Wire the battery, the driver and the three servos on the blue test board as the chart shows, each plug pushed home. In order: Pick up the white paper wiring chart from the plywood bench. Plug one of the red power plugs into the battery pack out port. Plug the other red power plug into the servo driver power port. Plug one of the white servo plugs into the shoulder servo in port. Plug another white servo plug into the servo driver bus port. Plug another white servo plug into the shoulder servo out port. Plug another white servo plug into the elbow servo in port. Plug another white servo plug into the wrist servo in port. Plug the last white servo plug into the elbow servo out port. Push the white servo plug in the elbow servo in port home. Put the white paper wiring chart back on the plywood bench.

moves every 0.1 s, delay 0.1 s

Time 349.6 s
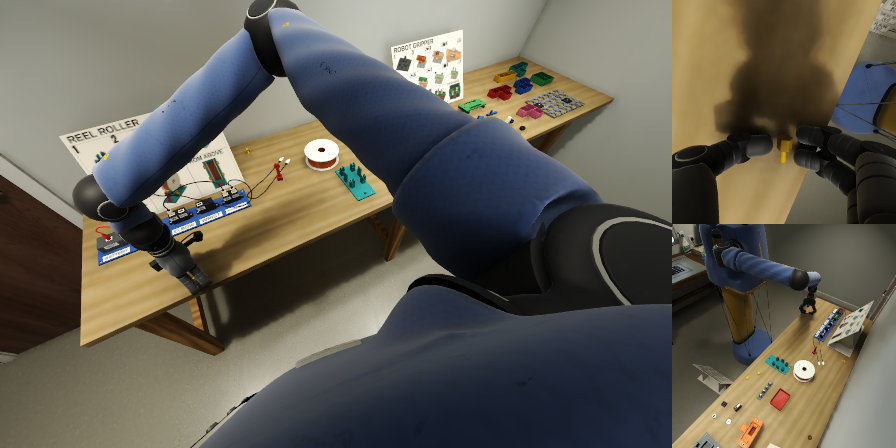C554 R397675325500600500571500429024t500476658i515523660m485523660e474543385

hold
hold
R500500498
R500501498t500506500i500496500m500496500
Rt500507500i500495500m500495500
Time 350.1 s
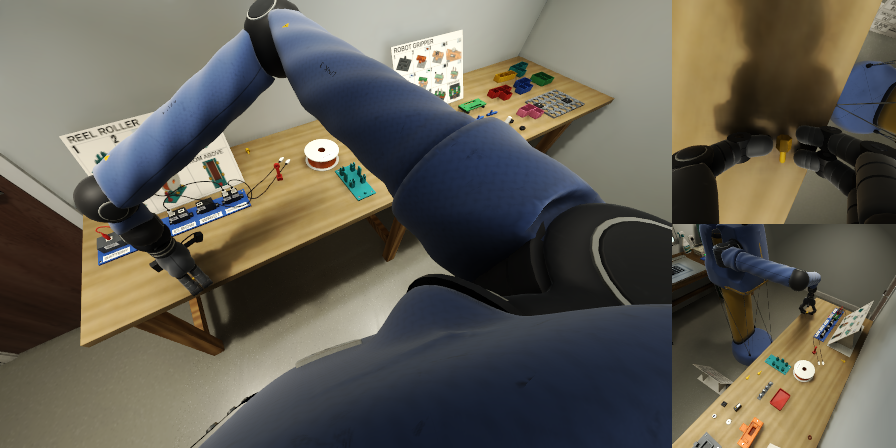C554 R397676325500600500571500429024t500476658i515523660m485522660e474543385

Rm500495500
Ri500495500m500495500
Rt500502500i500495500m500495500
Rt500497500i500501500m500495500
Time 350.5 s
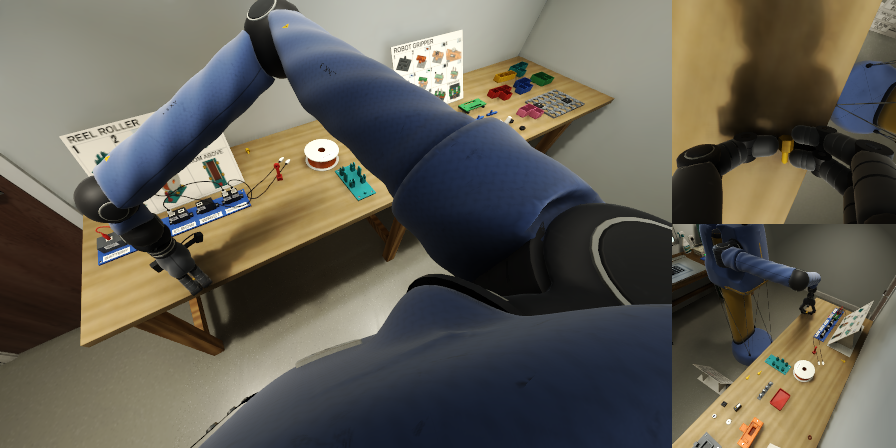C554 R397676325500600500571500429012t500482658i515517660m485517660e474544385

Ri500501500m500495500
Rt500500499i500499500m500500499
Rt500503499i500497499m500500499
hold
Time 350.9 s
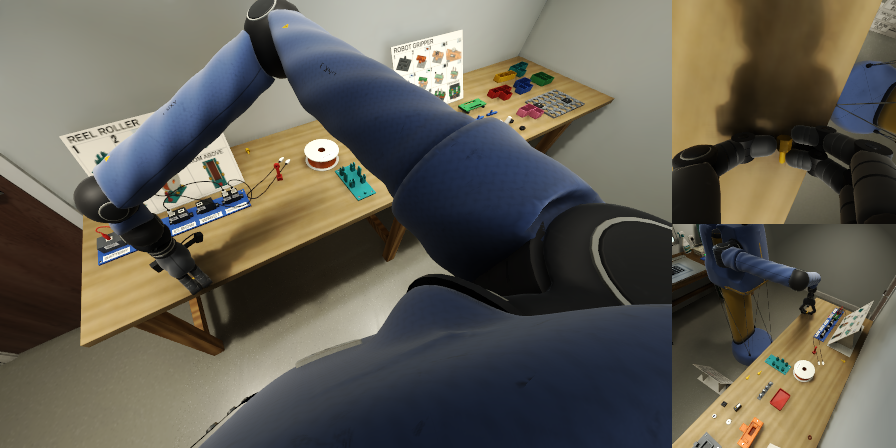C554 R397676325500600500571500429012t500481658i515516660m485514659e474544385

Ri500498500
R499499499
hold
Rm500499500
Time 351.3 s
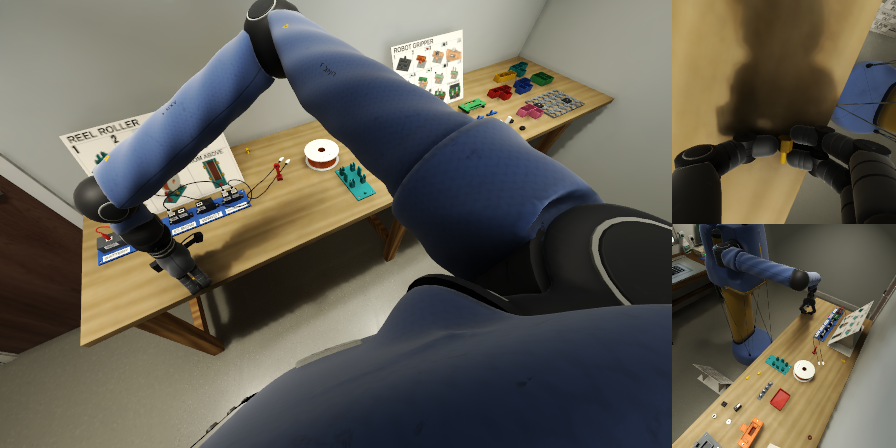C554 R397676325500600500571500429011t500482658i515516660m485514659e474544385

hold
hold
R500498499500499500500
R499497499500497500500
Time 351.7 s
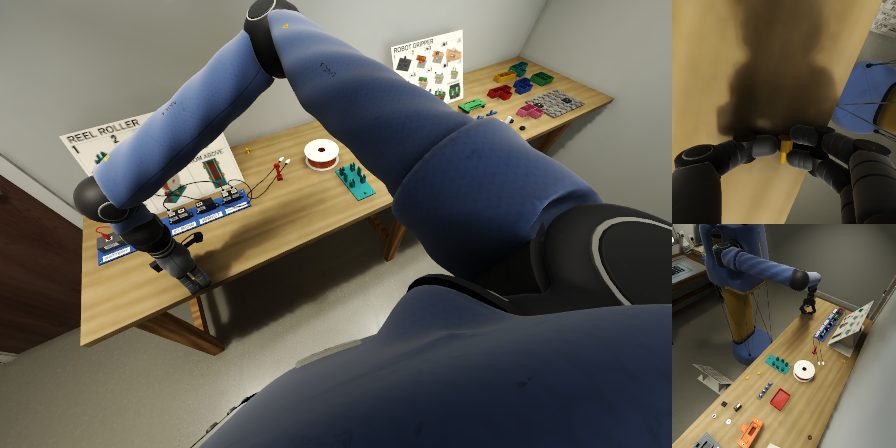C554 R397676325500600500571500429011t500482658i515516660m485514660e474544385

R497496500500491500500
R494495502500485500500
R491496504501479500500i500498499e493489495
R489497505501473500500t500502499m500498499e492487494
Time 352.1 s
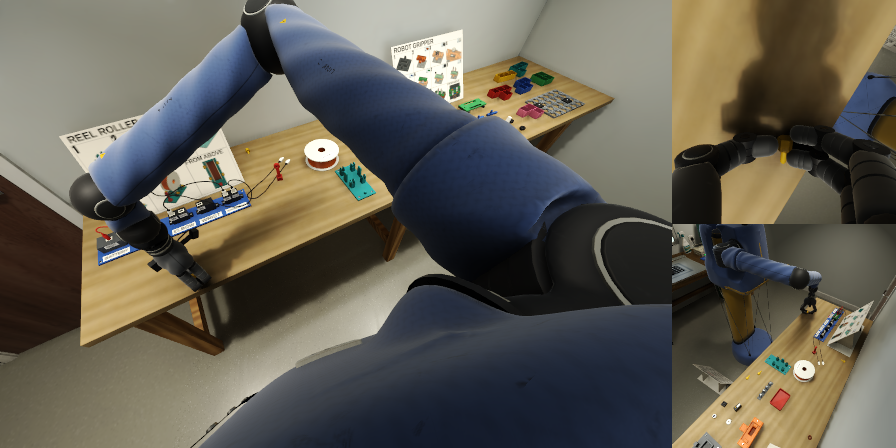C554 R395674326500600500582500442011t500482658i515516660m485514660e473542385

R489498506500470500500i500497499e493488494
R489500506500469500500e493489494
R489500507500471500500
R490500505500475500500
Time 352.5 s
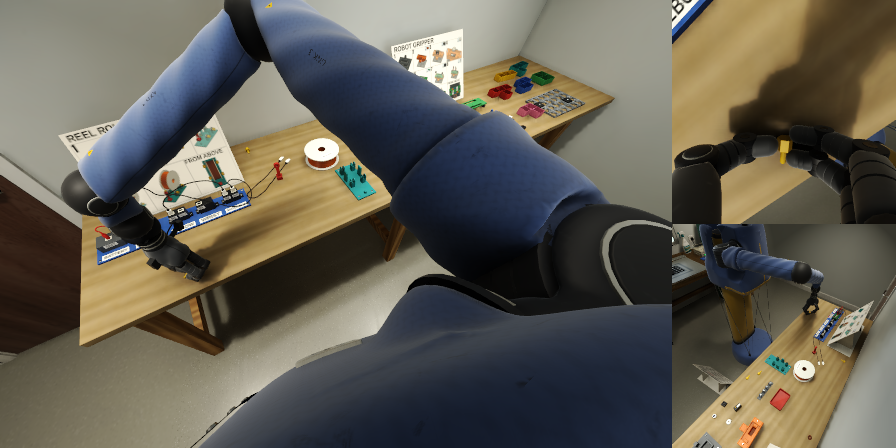C554 R390674329500600500599500483010t500482658i515515660m485513659e469535382

R494502503500482500500m500499500
R496502501500489500500
R497501500500494500500
R499500499i500499499
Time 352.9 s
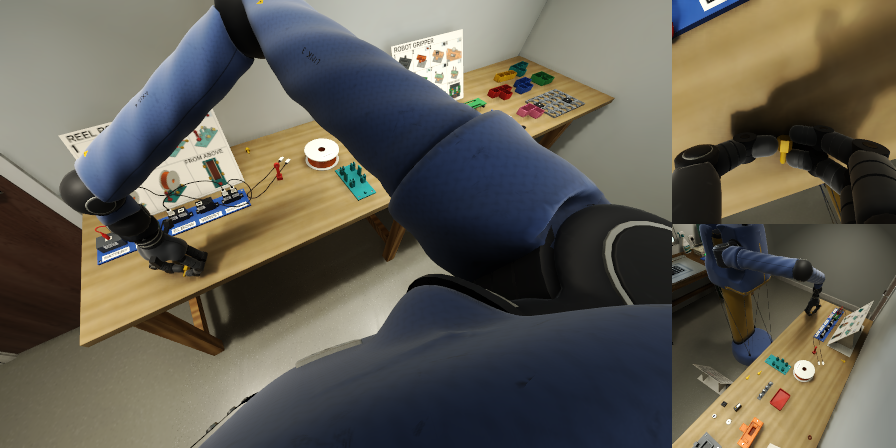C554 R388675331500600500600500508010t500482658i515515660m485514660e467533380

Rt500501500i500499500
Rt500499500i500501500m500501500
Rt500498500i500502500m500502500
Rt500496500i500504500m500504500
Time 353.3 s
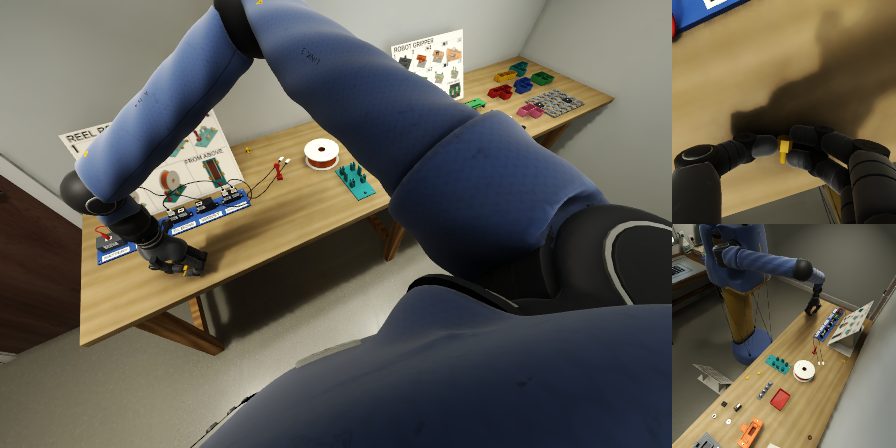C554 R388675331500600500600500509011t500481658i515516660m485514660e467533380

Rt500495500i500505500m500505500
Ri500505500m500507500
hold
Ri500502500
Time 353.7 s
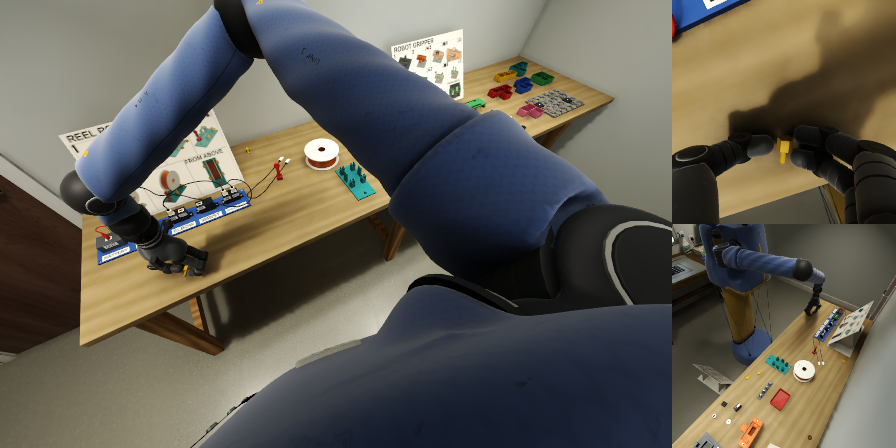C554 R388675331500600500600500509022t500476658i515521660m485520660e467533380

hold
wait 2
R500491499t500502500i500499500
R500481499t500504499i500498499m500498499
R499470499t500502500i500498500m500498500
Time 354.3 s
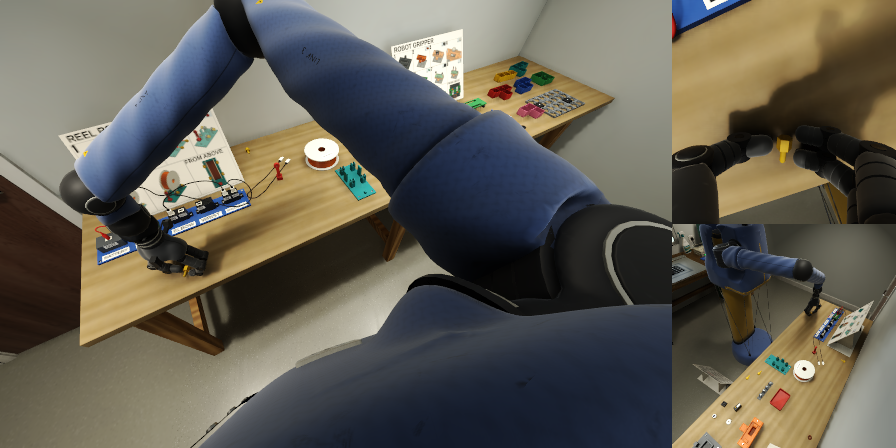C554 R388674331500600500600500509024t500476658i515522660m485522660e467532380

R499461498501503500500t500502499i500498499
R501449502501519501500t500504498i500496498m500497499e513472503
R505443509500536501500t500499500i500500501m500500501e523473509
R513453529500544500500i500501501
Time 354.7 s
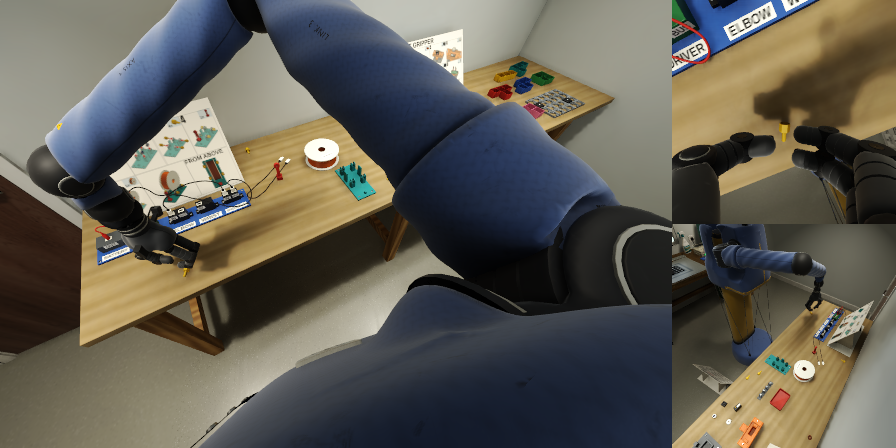C554 R388658331499600501600501497018t500480657i515520659m485520660e471522381

R522472546500545500500t500497502m500501501
R526487557500546500500t500499501
R527496560500546501500
R527499560500546501500e541498517
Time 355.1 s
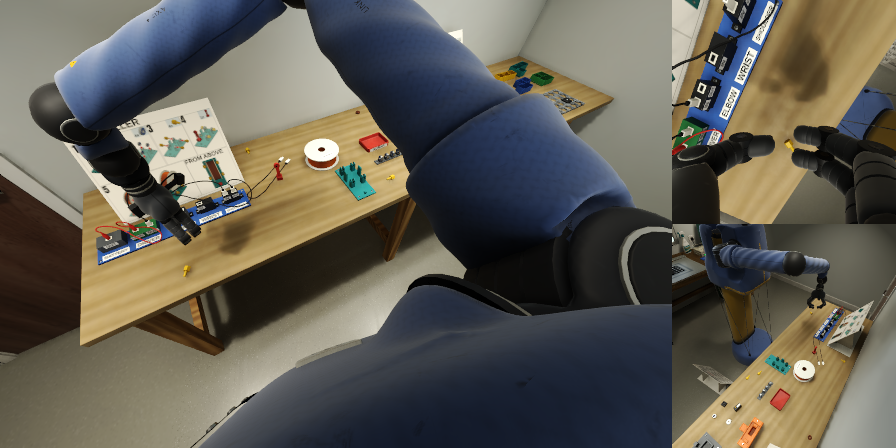C554 R395644349499600501576502435020t500478658i515520660m485520660e488518390

R527499558500546500500e536491512
R526497558501545500500e537500513
R527499559501545501500e539512515
R528500560501546501500e536514513
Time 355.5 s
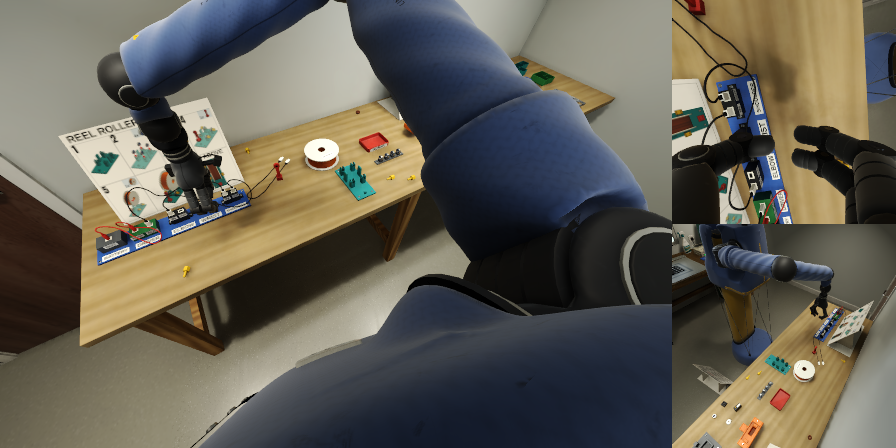C554 R406643375499600502517502402020t500478658i515520660m485520660e506518397

R528499560501546501500e530502508
R527498559501545501500e525497505
R526497559502545501500e523502505
R527499558502545501500
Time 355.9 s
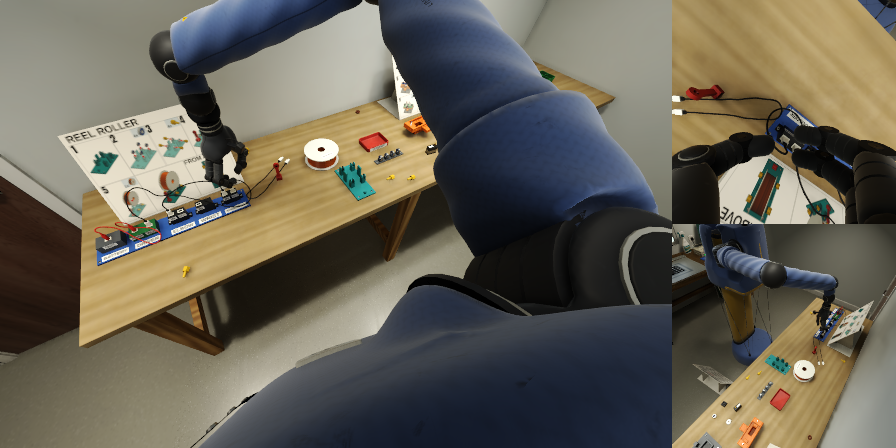C554 R418644402499600502450502413020t500478658i515520660m485520660e520519401

R527499558502545501500e520513506
R528499560502545501500e511501502
R527500559503545501500e508504502
R525510555503545501500e506518504
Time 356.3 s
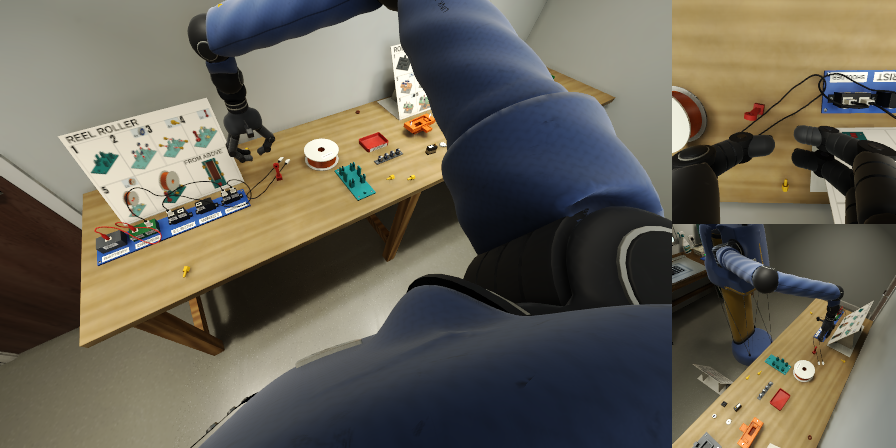C554 R429644428500600504407502464020t500478658i515520660m485520660e529521403

R523522549503543501500e502528505
R515529532503533501500
R507529515503521500500
R502521503502510500500
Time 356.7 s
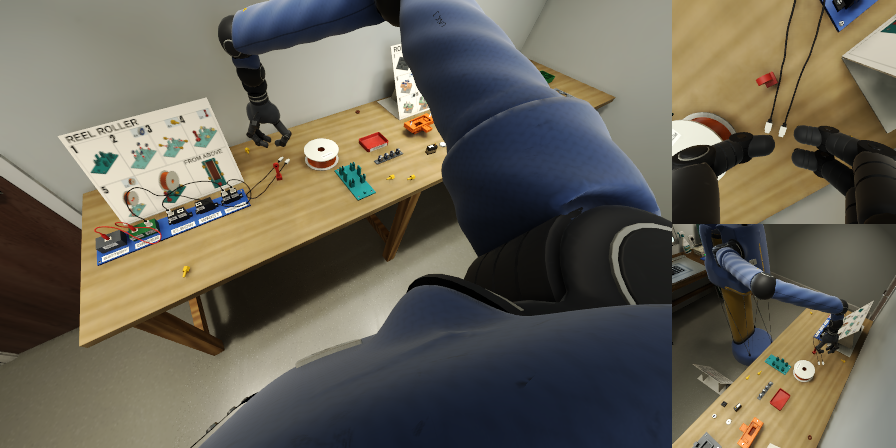C554 R438652450502600505403501524020t500478658i515520660m485520660e532530404

R499511499
R499503498501501500500
hold
hold
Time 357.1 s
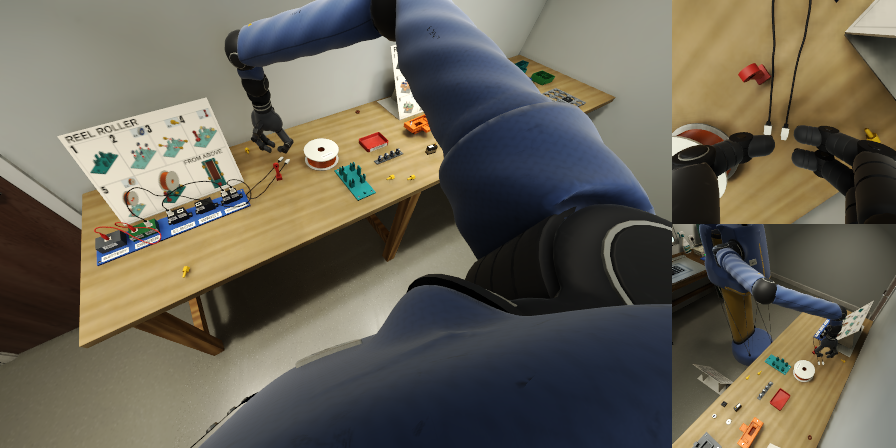C554 R439659451503600506406501534020t500478658i515520660m485520660e531535405

R499516497500503500500
R498532497500506500500
R498536497501504500500e489524500
R499529498
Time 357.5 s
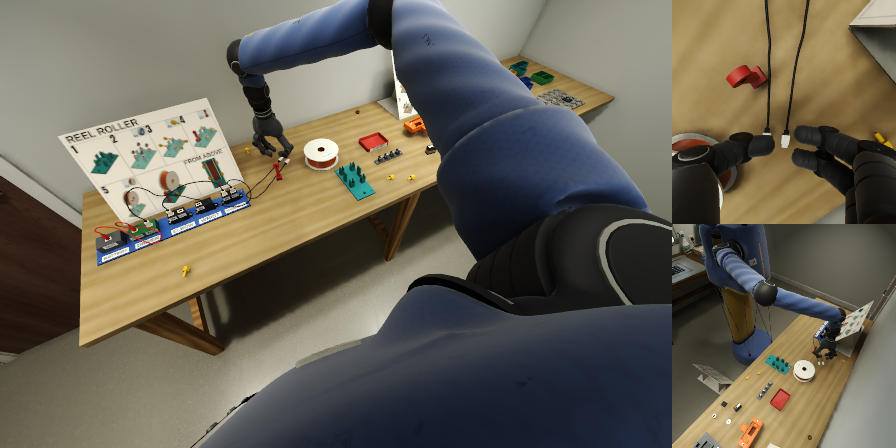C554 R439666451503600506408501538020t500478658i515520660m485520660e529540405

R500518498
R500509498
R499502498
R500502498
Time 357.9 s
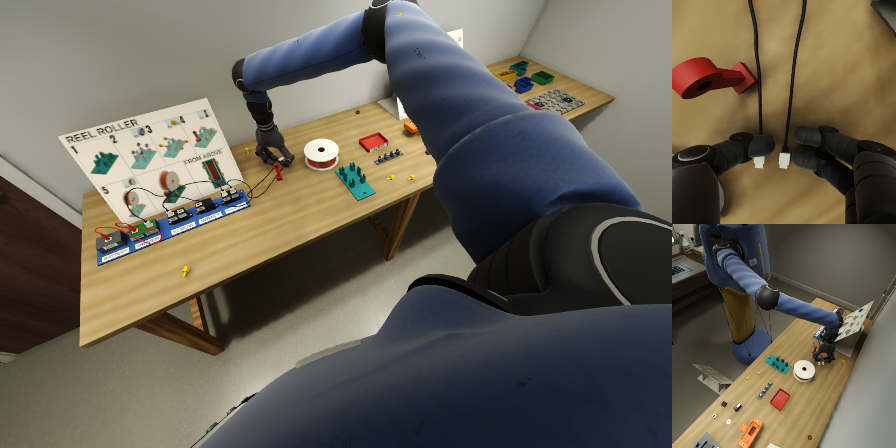C554 R438676450503600507408500539020t500478658i515520660m485520660e528545405

R500502499500500500500
hold
Rt500500501
R500501499500500500500i500502502
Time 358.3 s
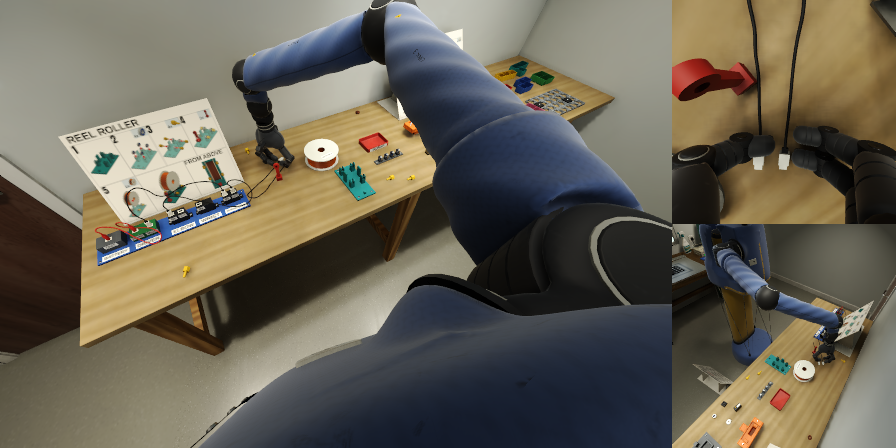C554 R438676451503600507408500539019t500478658i515519659m485520660e527546405

hold
R501499500
R502498501t500499502i500503503
hold
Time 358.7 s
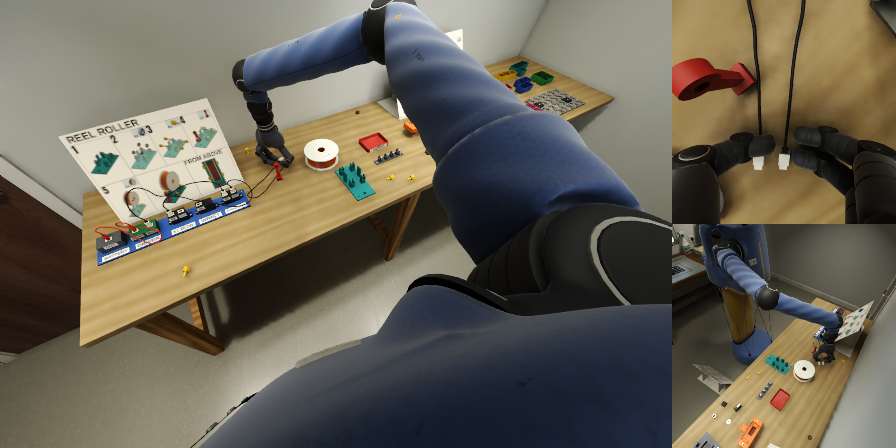C554 R438676451503600506408500540019t500479658i515520659m485520660e527546405

R501500500
hold
hold
R501499501
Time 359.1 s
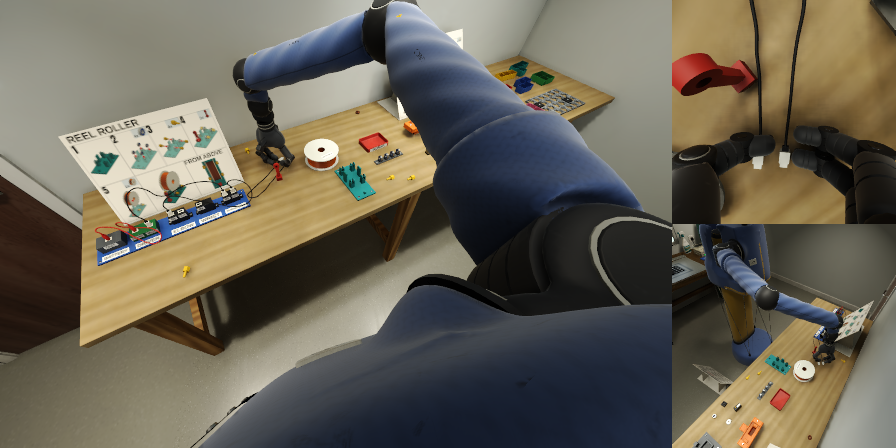C554 R438676451503600506408500539019t500478659i515520660m485520660e528546405

R502499502
Rt500499500i500503502
R501501500
hold
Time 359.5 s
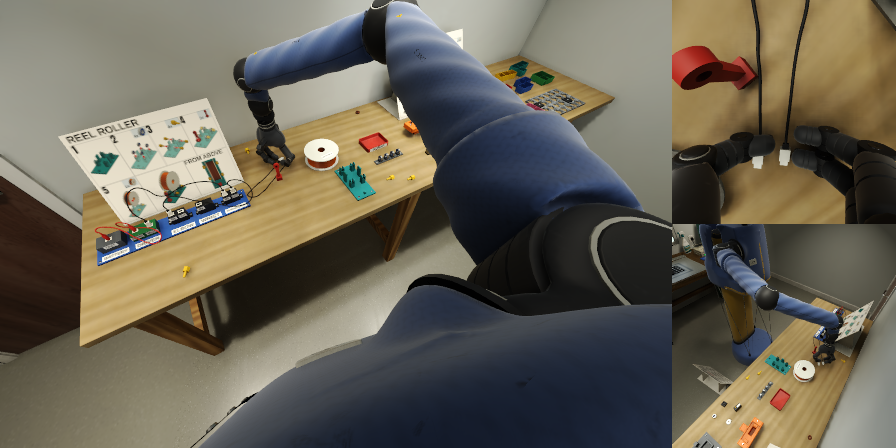C554 R439675452503600506408500539020t500478659i515520660m485520660e528546405

Rt500499500
hold
hold
R500500500
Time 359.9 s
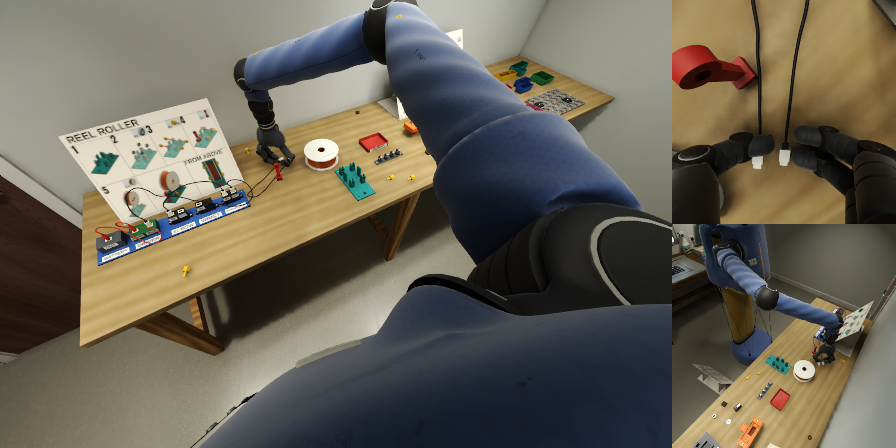C554 R439676452503600506408500539020t500478659i515520660m485520660e528546406

R499500500t500504500i500498502m500496500
Rt500505500i500496501m500495500
R499500499t500505500i500495501m500495500
Rt500504500i500495500m500495500
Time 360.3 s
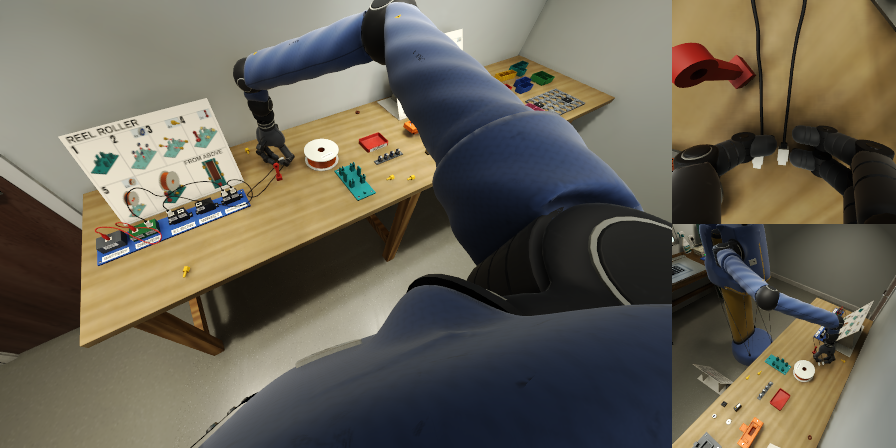C554 R438676452503600506408500539014t500481659i515518660m485517660e527546405

Rt500504500i500495500m500495500
Ri500496501m500495500
Rt500504500i500496501m500495500
Rt500499500i500496501m500500499
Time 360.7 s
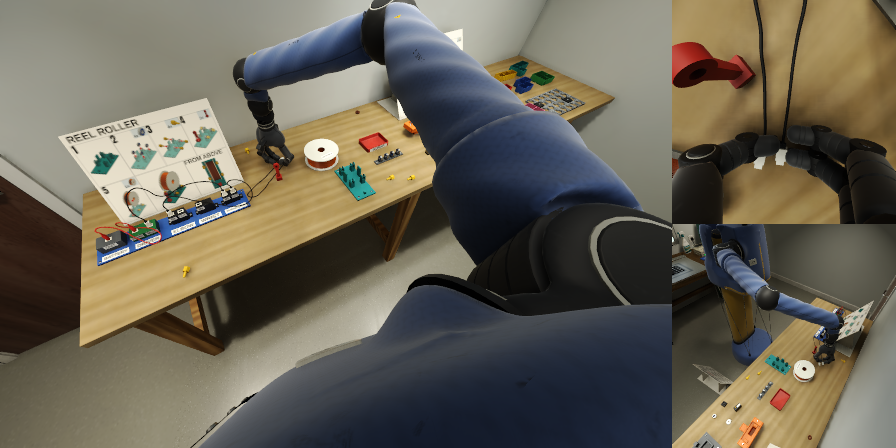C554 R438676452503600506408500540006t500484659i515512660m485513661e527546405

Ri500495500
Ri500495500
Ri500495501
Ri500496501
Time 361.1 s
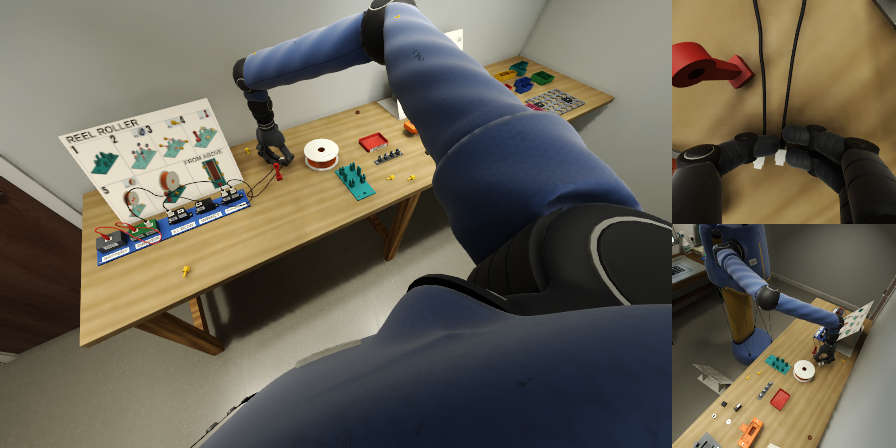C554 R438676452503600506408500540004t500483659i515507659m485513660e527546405

Rt500502499i500501500m500499500
Rt500505498i500500499m500497499
hold
hold
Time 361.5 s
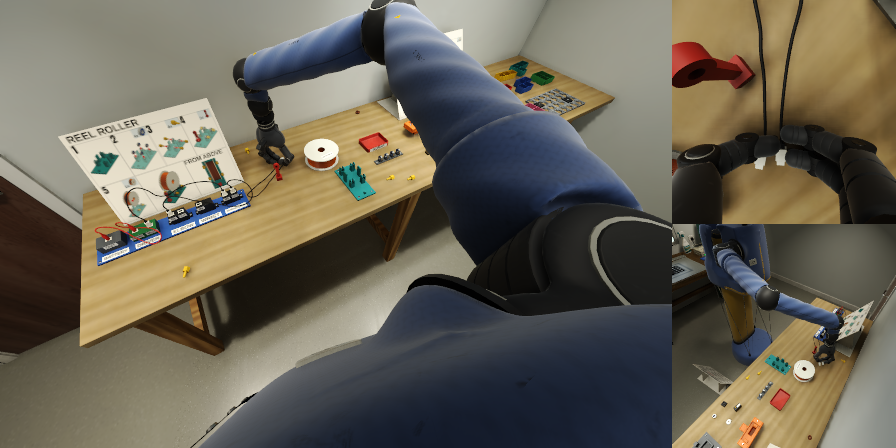C554 R438676452503600506408500540001t500485658i515505659m485512660e527546405

Ri500499500
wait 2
Ri500501500
Rt500501500i500504501m500501500
Rt500498500i500509501m500503500
Rt500497501i500510501m500504500
Ri500510501
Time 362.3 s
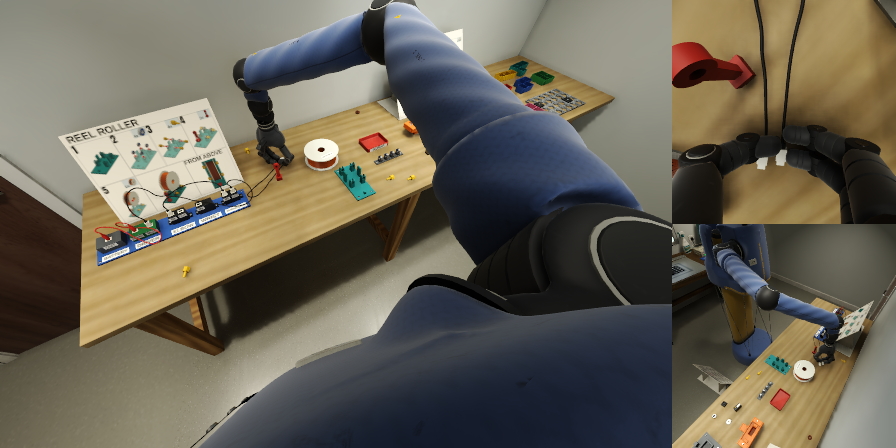C554 R438676452503600506408500539004t500485658i515509659m485514660e527546405

Rt500497501i500508501
Rt500497501i500507502
hold
hold
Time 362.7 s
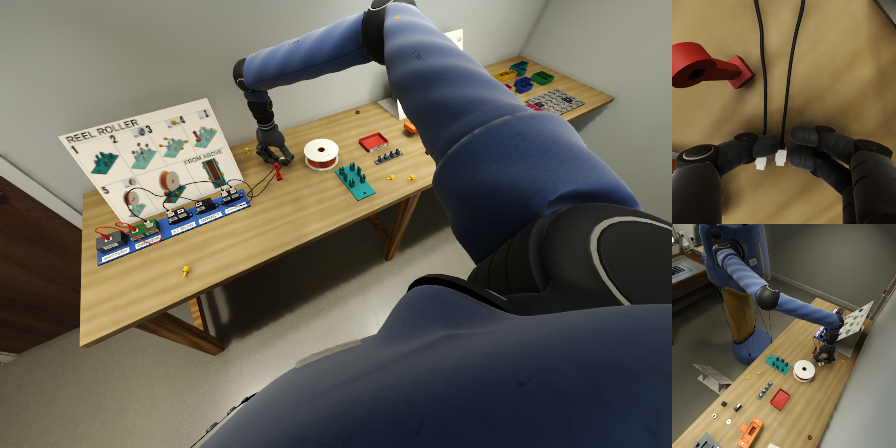C554 R438676452503600506408500539011t500483658i515517659m485516660e527546405

R500499498t500498501i500503502
R499499497
Rt500498502i500502503
Rt500499502
Rt500504501i500499502m500496500
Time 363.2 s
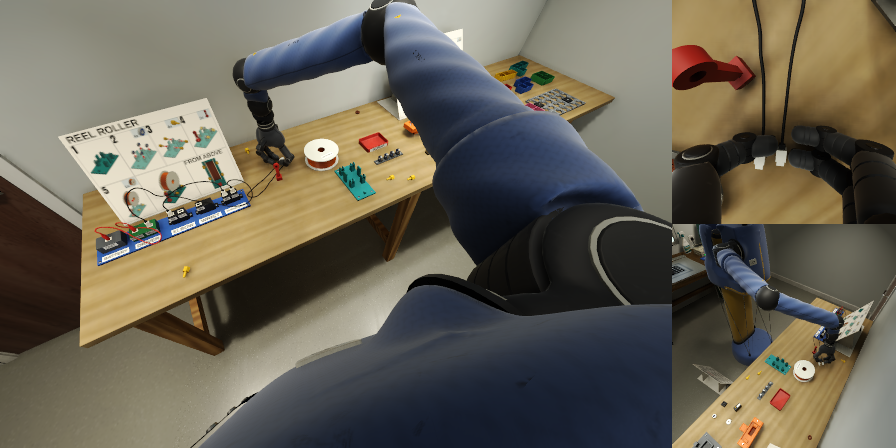C554 R438676452503600506408500539013t500481659i515518659m485516660e527546405

Rt500505500i500496501
Rt500505499i500495500m500495500
Rt500505499i500495500m500495500
R500500499t500501499i500495500m500500501
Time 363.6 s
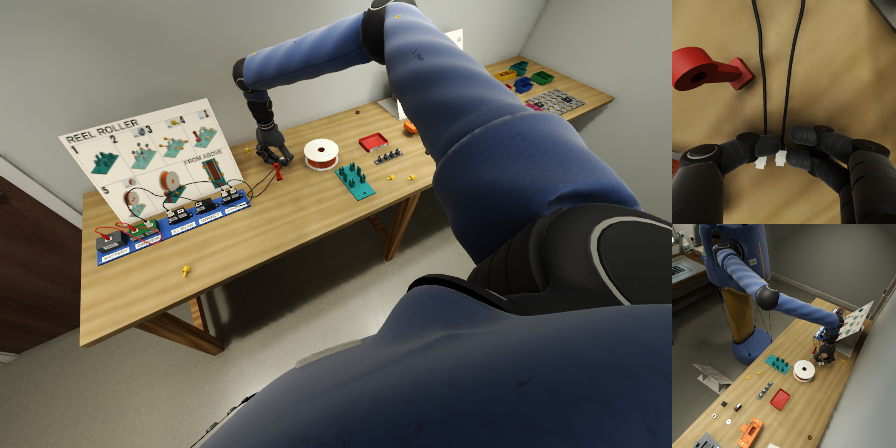C554 R438676452503600506408500540006t500485659i515514660m485513660e527546405

Rt500499499i500496500m500501500
Ri500496501
Rt500499500i500496501
Ri500496501
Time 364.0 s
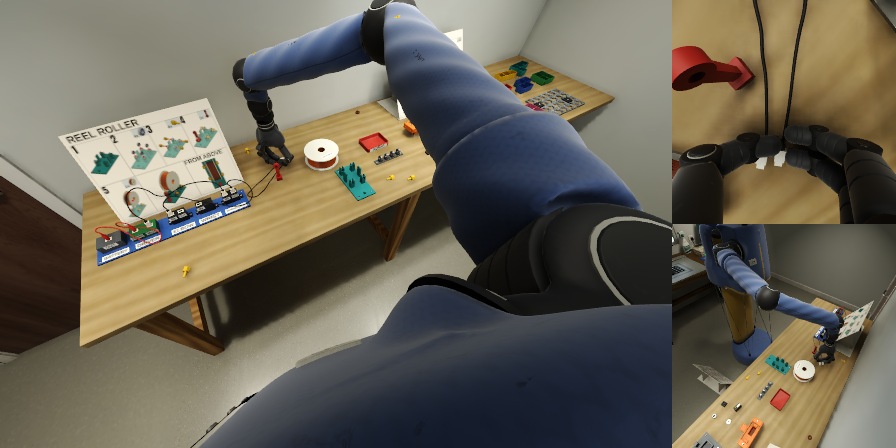C554 R438676452503600506408500540003t500485658i515509659m485513660e527546405

Ri500496501
Ri500499500
Rt500502499m500498499
Rt500504499i500499499m500497499
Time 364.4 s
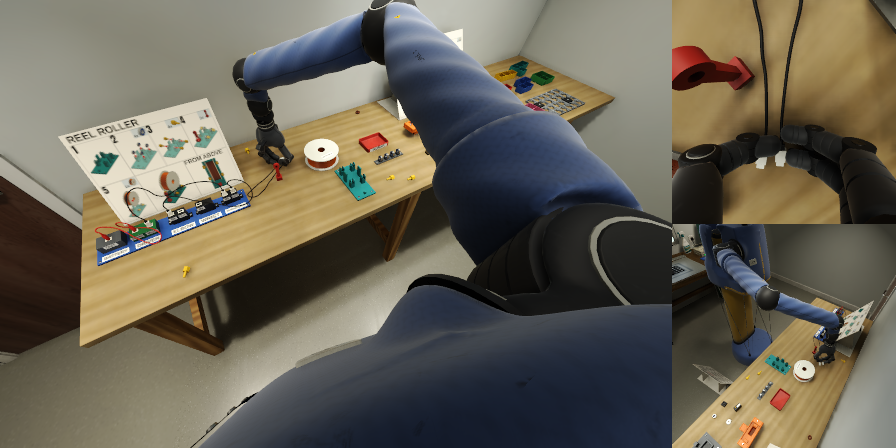C554 R438676452503600506408500540002t500485658i515505660m485513660e527546405

hold
hold
Rt500503499m500497499
hold
Rt500504498i500498499m500496498
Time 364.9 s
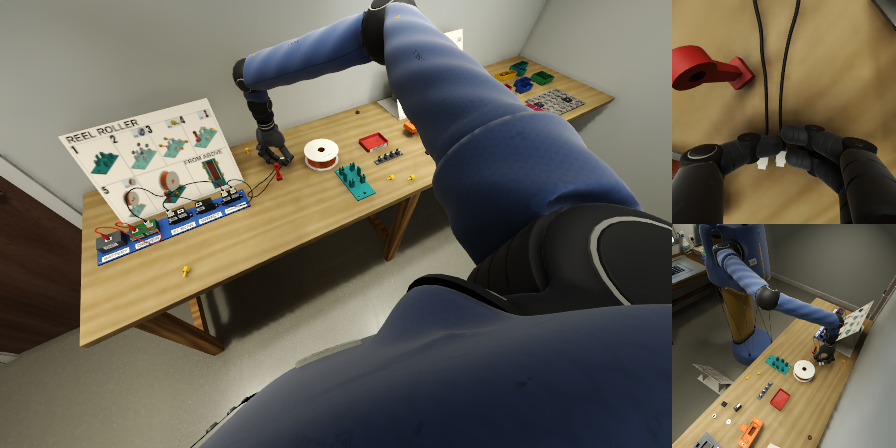C554 R438676452503600506408500540000t500486658i515505659m485513660e527546405

Rt500505498i500497499m500495498
R500498498
R500493498t500506497i500497498
R500488499i500496498m500493497
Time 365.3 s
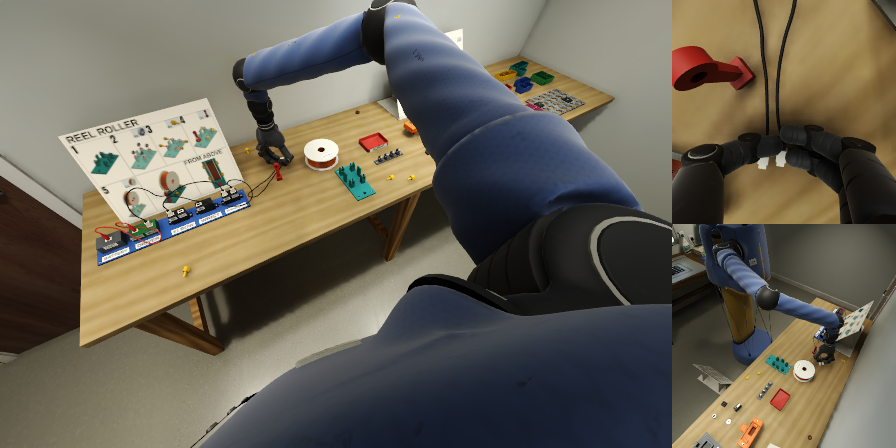C554 R438675451503600506408500539000t500487658i515504659m485513660e527546405

R499484499t500507496
R499484498i500496498m500492497
R500487498t500508495i500496498
R501492499i500496498m500491496
